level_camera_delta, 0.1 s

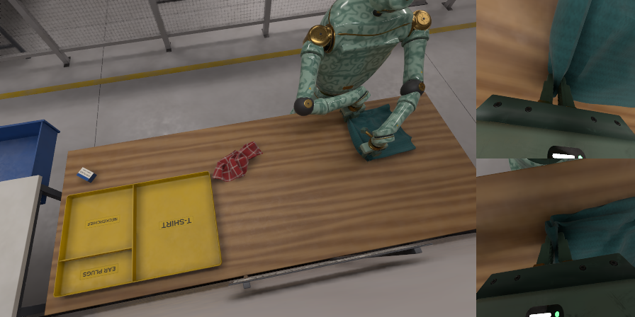R 584 1116 757, 12 99 3, 96 -12 25, 10. L 635 1116 533, 10 100 3, 96 -10 25, 10. Base. Camera 1137, -2 91 42, 100 3 0

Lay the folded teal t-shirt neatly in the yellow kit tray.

R500502501500500500495 L502502500500500500495 B500500500
